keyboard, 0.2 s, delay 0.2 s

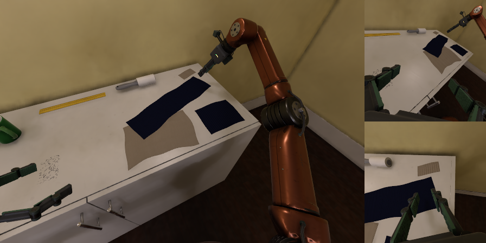R 119 438 711, -41 84 36, 66 0 75, 40. L -356 410 142, 37 53 76, 91 -6 -40, 138. Camera 1394, 0 77 64, 100 0 0

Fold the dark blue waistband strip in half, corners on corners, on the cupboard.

R> a1 f4 w5 x4
